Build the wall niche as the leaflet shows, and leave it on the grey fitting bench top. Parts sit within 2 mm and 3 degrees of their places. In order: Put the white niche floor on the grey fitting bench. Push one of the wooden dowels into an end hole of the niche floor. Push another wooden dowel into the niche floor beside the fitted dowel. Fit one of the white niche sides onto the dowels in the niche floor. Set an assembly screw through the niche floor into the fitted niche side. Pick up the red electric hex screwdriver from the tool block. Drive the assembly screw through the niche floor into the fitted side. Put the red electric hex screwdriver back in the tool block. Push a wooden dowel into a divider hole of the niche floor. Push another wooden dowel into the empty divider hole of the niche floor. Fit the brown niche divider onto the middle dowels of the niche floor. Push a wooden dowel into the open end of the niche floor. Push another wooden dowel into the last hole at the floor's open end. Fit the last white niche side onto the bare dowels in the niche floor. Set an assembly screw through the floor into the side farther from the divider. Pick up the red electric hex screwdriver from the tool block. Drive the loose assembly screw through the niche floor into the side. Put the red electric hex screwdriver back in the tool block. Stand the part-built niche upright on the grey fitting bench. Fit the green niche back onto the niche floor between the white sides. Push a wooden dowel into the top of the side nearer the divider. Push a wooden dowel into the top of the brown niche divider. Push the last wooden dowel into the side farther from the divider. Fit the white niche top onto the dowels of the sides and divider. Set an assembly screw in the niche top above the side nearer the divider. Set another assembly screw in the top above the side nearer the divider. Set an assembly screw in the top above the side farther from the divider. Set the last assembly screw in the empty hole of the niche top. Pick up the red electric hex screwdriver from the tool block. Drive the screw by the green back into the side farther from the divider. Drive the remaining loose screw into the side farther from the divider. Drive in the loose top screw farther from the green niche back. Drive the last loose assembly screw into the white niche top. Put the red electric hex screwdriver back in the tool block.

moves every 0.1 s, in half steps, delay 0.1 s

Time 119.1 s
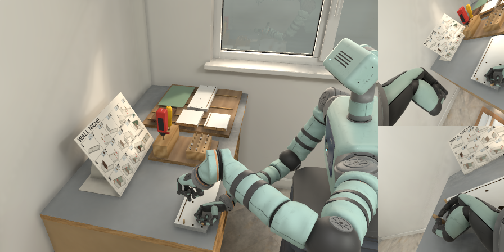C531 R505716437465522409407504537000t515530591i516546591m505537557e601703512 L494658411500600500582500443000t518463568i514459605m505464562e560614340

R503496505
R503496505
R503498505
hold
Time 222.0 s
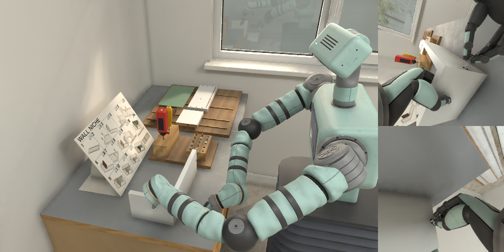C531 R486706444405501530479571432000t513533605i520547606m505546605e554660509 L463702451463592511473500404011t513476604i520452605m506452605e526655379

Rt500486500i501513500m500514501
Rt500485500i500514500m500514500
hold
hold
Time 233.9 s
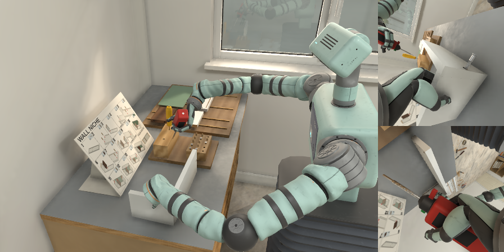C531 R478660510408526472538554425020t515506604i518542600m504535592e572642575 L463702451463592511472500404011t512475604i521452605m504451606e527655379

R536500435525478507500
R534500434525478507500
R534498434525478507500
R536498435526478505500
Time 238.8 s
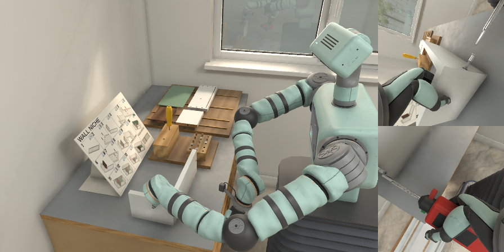C531 R520713427445560441517577562020t514506604i518542600m504535592e549646504 L463703451463592511472500404011t511475604i519452605m504451606e527655379

R493498511498500493500
R494498509
R497498505501500498500
R499498502501500498500
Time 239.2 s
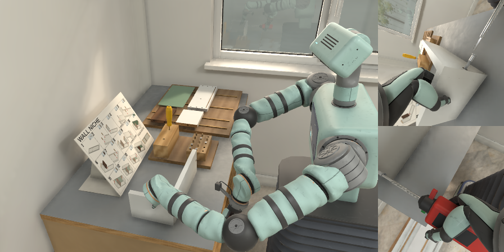C531 R519713428448561441520576561020t514506604i518542600m504535591e548646506 L463703451463592511472500404011t511475604i519452605m504451606e527655379

R501498502 Lm500521487
R501498504
hold
R500498500
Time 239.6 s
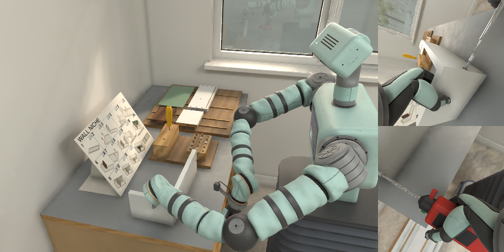C531 R518714429448562441521576562020t514506604i518542600m504535591e548646506 L463703451463592511472500404011t511475604i519452605m504451606e527655379

R499498502
hold
R501498502
R499498502
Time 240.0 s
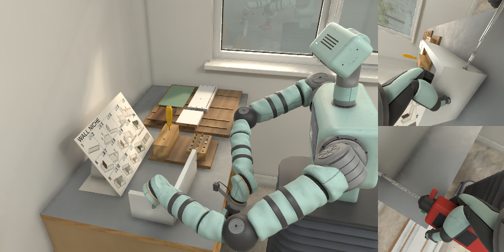C531 R518714429448562441520576562020t514506604i518542600m504535591e548646506 L463703451463592511472500404011t511475604i519452605m505451606e527655379

R499498502
R499498502
R499498502
R499498502
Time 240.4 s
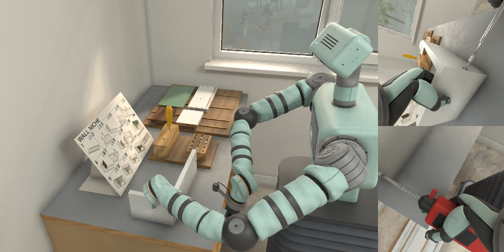C531 R517715429448562441520576562020t514506604i518542600m504535591e549647506 L463703451463592511472500404011t511475604i519452605m505451606e527655379

hold
R501496502
R499496504
hold
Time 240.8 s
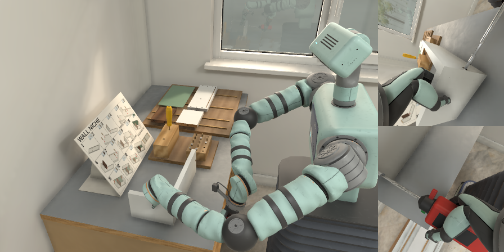C531 R517715429448562441520576562020t514506604i518542600m504535591e549647506 L463703451463592511472500404011t511475604i519452605m505451606e527655379

R499494504 L506500500
R497492503
R497490503 L509500498
R497490503 L511500499
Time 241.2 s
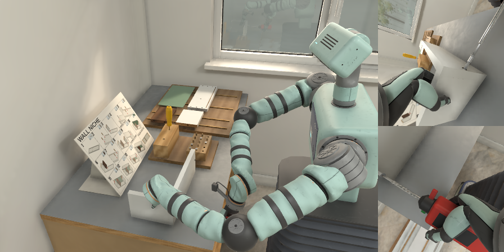C531 R516715429448562441520576562020t514506604i518542600m504535591e549647506 L463703451463592511473500404011t511475604i519452605m504451606e527655379

R497490503 L511500499
R499490504 L511500499
hold
R495494503
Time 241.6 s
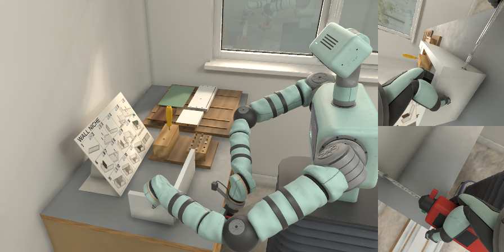C531 R516714429448562441521576562020t514506604i518542600m504535591e548646506 L463703451463592511473500404011t511475604i519452605m504451606e527655379

R495494503
hold
R495494505
hold
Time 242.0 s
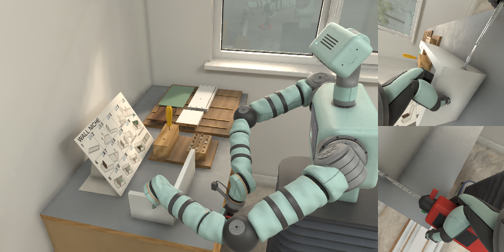C531 R516714429448562441521576562020t514506604i518542600m504535591e548646506 L463703451463592511473500404011t511475604i519452605m504451606e527655379

hold
R495494505
hold
R493494504
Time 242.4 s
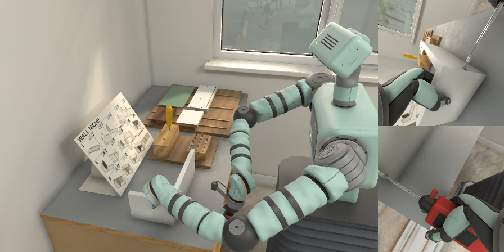C531 R516714429448562441521576562020t514507604i518542600m504535591e548646506 L463703451463592511473500404011t511475604i519452605m504451606e527655379

hold
hold
hold
hold
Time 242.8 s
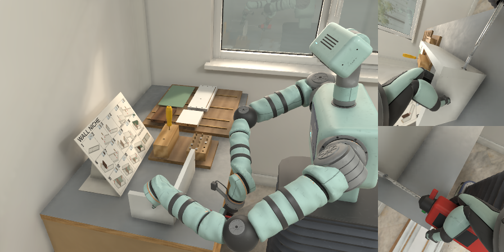C531 R516714429448562441521576562020t514507604i518542600m504535591e548646506 L463703451463592511473500404011t511475604i519452605m504451606e527655379

hold
hold
Lt507460477i497522488m499521487
hold
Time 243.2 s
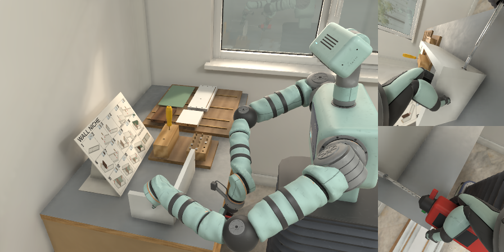C531 R516714429448562441521576562020t514507604i518542600m504535591e548646506 L463703451463592511473500404011t511475604i519452605m504451606e527655379

hold
hold
hold
hold
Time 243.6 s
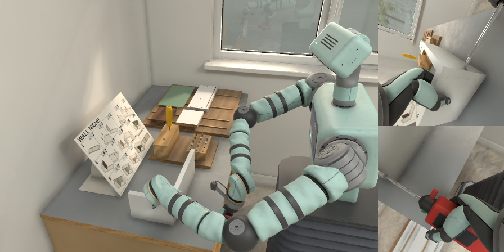C531 R516714429448562441521576562020t514507604i518542600m504535591e548646506 L463703451462592511473500404011t511475604i518452605m505452606e527655379

hold
hold
hold
hold
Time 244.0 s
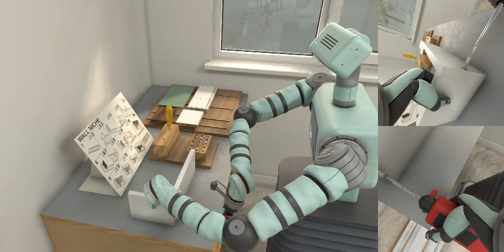C531 R516714429448562441521576562020t514507604i518542600m504535591e548646506 L463703451462592511473500404011t511475604i518452605m505452606e527655379

hold
hold
hold
hold
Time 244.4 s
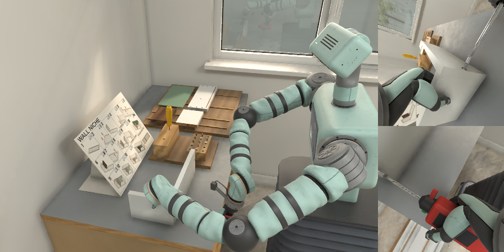C531 R516714429448562441521576562020t514507604i518542600m504535591e548646506 L463703451462592511473500404011t511475604i518452605m505452606e527655379

hold
hold
hold
hold
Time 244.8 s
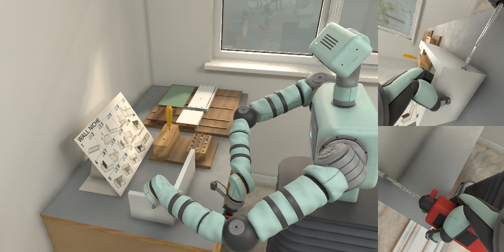C531 R516714429448562442521576562019t514507604i518542600m504535591e548646506 L463703451462592511473500404011t511475604i518452605m505452606e527655379

hold
R495494505
hold
R493494504
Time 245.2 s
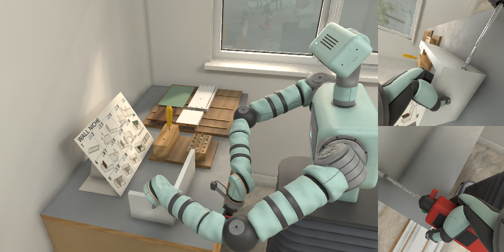C531 R516714429448562441521576562019t513507604i518542600m504535591e548646506 L463703451462592511473500404011t511475604i518452605m505452606e527655379

hold
R491494504
hold
hold
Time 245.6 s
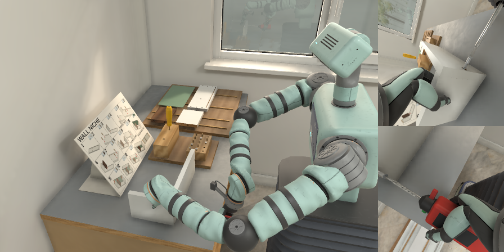C531 R515714429448562442521576562019t513507604i518542600m504535591e548646506 L463703451462592511473500404011t511475604i518452605m505452606e527655379

R492494506
hold
R490494506
hold
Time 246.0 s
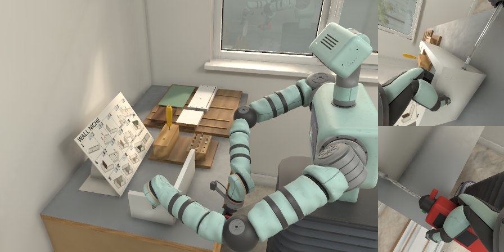C531 R515714430448562442521576562019t513507604i518542600m504535591e548646506 L463703451462592511473500404011t511475604i518452605m505452606e527655379

hold
hold
R490494506
hold
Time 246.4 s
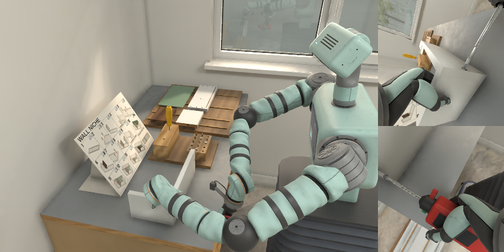C531 R515714430448562442521576562019t513507604i518542600m504535591e548646506 L463703451462592511473500404011t511475604i518452605m505452606e527655379

hold
R490494506 Lt508460477i497522489
hold
Lt508460476i497520490m498521486
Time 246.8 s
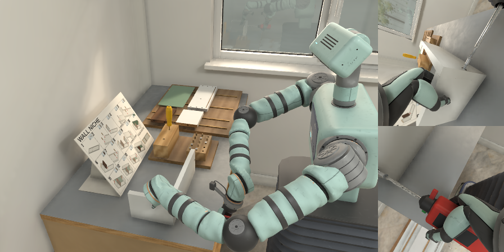C531 R515714430448562442521576562019t513507604i518542600m504535591e548646506 L463703451462592511473500404011t511475604i519452605m505451606e527655379

R490494506
hold
R490494506
hold
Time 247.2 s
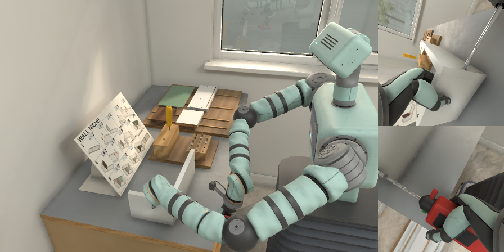C531 R514714430448562442521576562019t513507604i518542600m504535591e548646506 L463702451462592511473500404011t511476604i520452605m505452606e527655379

R490494506
hold
R490494508
hold
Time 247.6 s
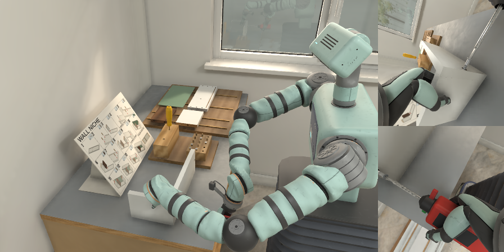C531 R514714430448562442521575562019t513507604i518542600m504535591e548646506 L463703451462592511473500404011t511476604i520452605m505452606e527655379

R488494505
hold
hold
R490492508
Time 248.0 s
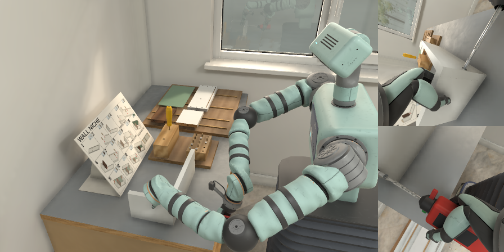C531 R514714430448562442521575562019t513507604i518542600m504535591e548646506 L463703451462592511473500404011t511476604i520452605m505452606e527655379

hold
R488494505
R488494505
hold
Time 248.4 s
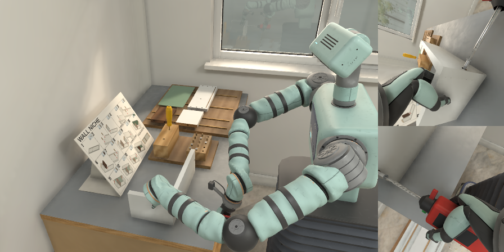C531 R514714430448563442521575562019t513507604i518542600m504535590e548646506 L463703451462592511473500404011t511476604i520452605m505452606e527655379

R490494508496496499500
hold
R488494505
hold
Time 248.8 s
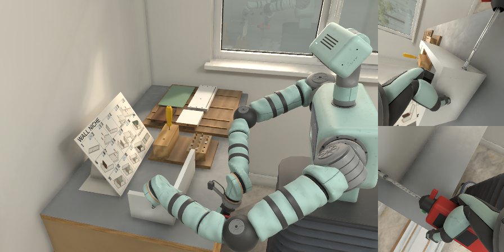C531 R513714430448562442521575562019t513507604i518542600m504535590e548646506 L463703451462592511473500404011t511476604i520452605m505452606e527655379

hold
hold
R490494506
R490494506
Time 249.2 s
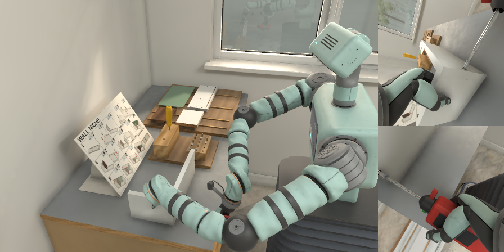C531 R513714430448563442521575562019t513507604i518542600m504535590e548646506 L463703451462592511473500404011t511476604i520452605m505452606e527655379

R490494506
hold
hold
hold
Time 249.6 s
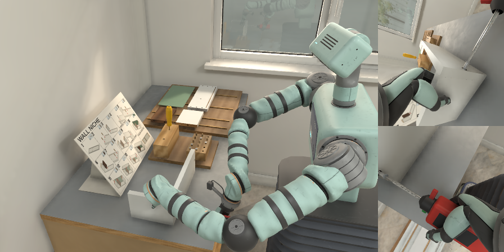C531 R513714430448563442521575562019t513507604i518542600m504535590e548646506 L463703451462592511473500404011t511476604i520452605m505452606e527655379

hold
hold
hold
hold
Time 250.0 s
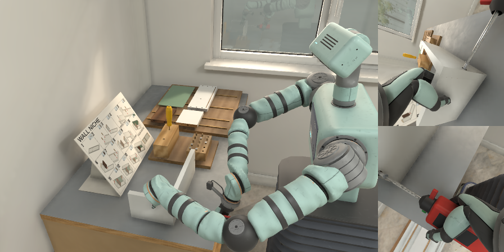C531 R513714430448563442521575563019t513507604i518542600m504535590e548646506 L463703451462592511473500404011t511476604i520452605m505452606e527655379

R493492504
R490492506
hold
R490494506
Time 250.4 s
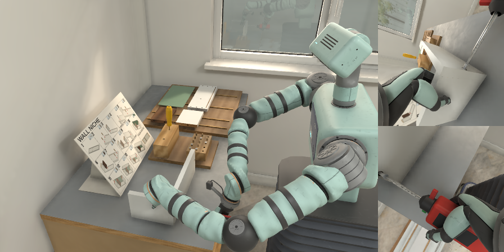C531 R512714430448563442521575563019t513507604i518543600m504535590e548646506 L463703451462592511473500404011t511476604i520452605m505452606e527655379

R488494505
hold
R490494506
R490494506
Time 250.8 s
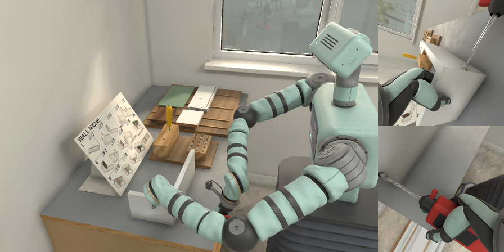C531 R512714431448563442521575563019t513507604i518543600m504535590e548646506 L463703451462592511473500404011t511476604i520452605m505452606e527655379

R490494506
hold
R490494506
hold
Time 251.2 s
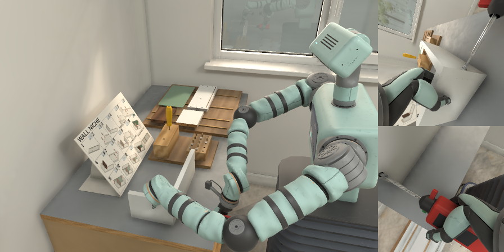C531 R511714431448563442521575563019t513507604i518543600m504535590e548646506 L463703451462592511473500404011t511476604i520452605m505452606e527655379

R490492506
hold
R490494506
hold
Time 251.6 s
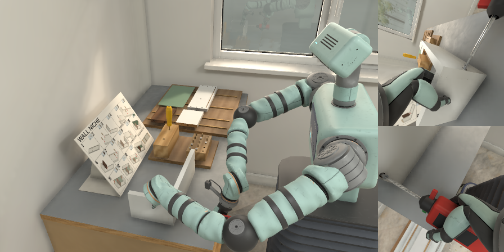C531 R511713431448563442521575563019t513507604i518543600m504535590e548646506 L463703451462592511473500404011t511476604i520452605m505452606e527655379

R491494504
R491494504
hold
R490494506
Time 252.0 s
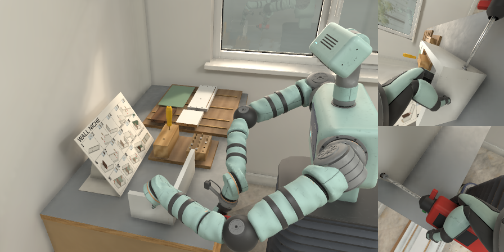C531 R511714431448563442521575563019t513507604i518543600m504535590e548646506 L463703451462592511473500404011t511476604i520452605m505452606e527655379

hold
hold
hold
R491494504
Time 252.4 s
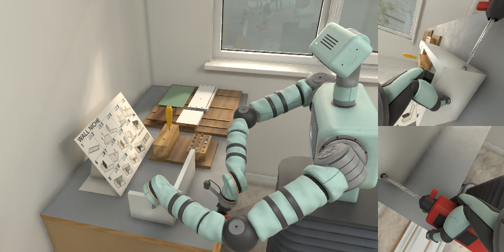C531 R510714431448563443521575563019t513507604i518543600m504535590e548646506 L463703451462592511473500404011t511476604i520452605m505452606e527655379

hold
hold
R492494506
hold
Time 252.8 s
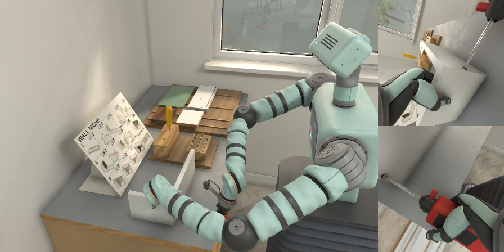C531 R510714431448564443521574563019t513507604i518543600m504535590e548646506 L463703451462592511473500404011t511476604i520452605m505452606e527655379

R491492504
hold
R493494504
hold
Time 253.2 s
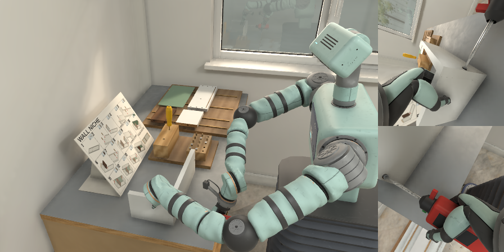C531 R510713431448564443521574563019t513507604i518543600m504535590e548645506 L463703451462592511473500404011t511476604i520452605m505452606e527655379

R493494504
R493494504
R493494504
R493494504
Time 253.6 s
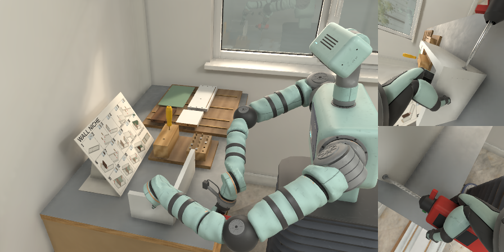C531 R509714431449564443521574564019t513507604i518543600m504535590e548646506 L463703451462592511473500404011t511476604i521452605m505452606e527655379

R493494504
hold
R491494504
hold
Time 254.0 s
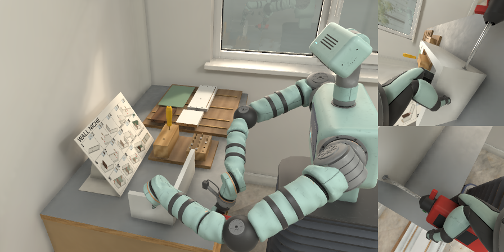C531 R509714432449564443522574564020t512507604i518543600m504536589e548645506 L463703451462592511473500404011t511476604i520452605m505452606e527655379

hold
R491494504
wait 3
R490492506
R488492505
R488494505492496500500
R488494505
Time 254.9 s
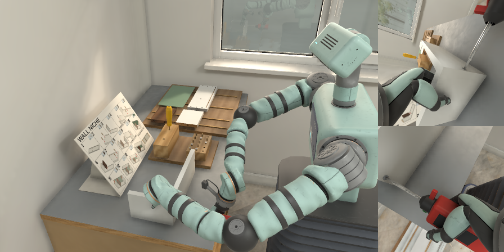C531 R509714432449564443522574564020t512507604i518543600m504536589e548645505 L463703451462592511473500404011t511476604i520452605m505452606e527655379

hold
R488494505
hold
R488494505
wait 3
R497494503 L510500501
R504494501 L506500502
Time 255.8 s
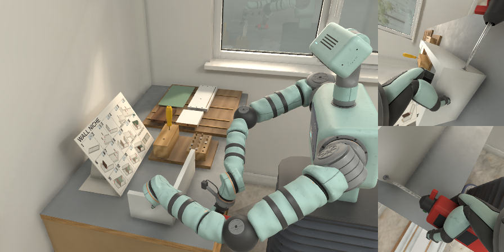C531 R509714432449565444522573564020t512507604i518543600m504536589e548645505 L463703451462592511473500404011t511476604i520452605m505452606e527655379

R518494496
R531490492
R540470488487498501500
R545446485485502500500
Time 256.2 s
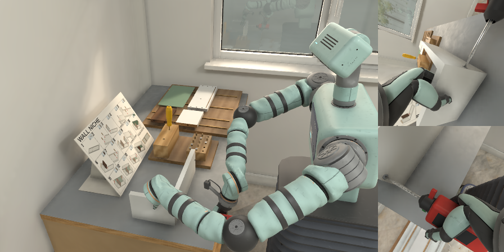C531 R512713431450565443522573564020t516507604i518544600m504536589e548645506 L464702451463592511472500404011t515476604i521452605m506452605e527655379

R537418487485506500500
R511398499487508501500
R502390501488508499500
R500390500488508497500 L502500501
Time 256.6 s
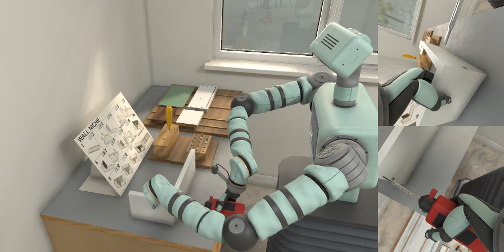C531 R517694429448560439525579556019t515507604i518542599m504535589e545637510 L463702451463592511472500404011t513476604i521452605m506452605e527655379

R502390501488508497500
R501390502488510497500
R496396514486512496500
R488406530483516495500
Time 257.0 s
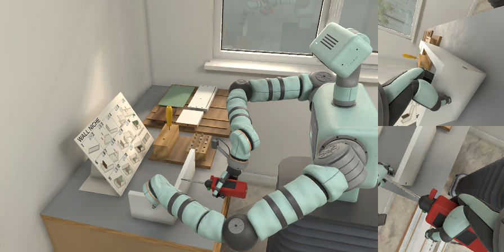C531 R517671430445556438531583547019t515507604i518542599m504535589e543623514 L463702451463592511472500404011t513476604i521452605m506452605e527655379

R479434550477520492500
R470466567475522491500
R466486574475522491500
R466494576473522491500 Lt507459476
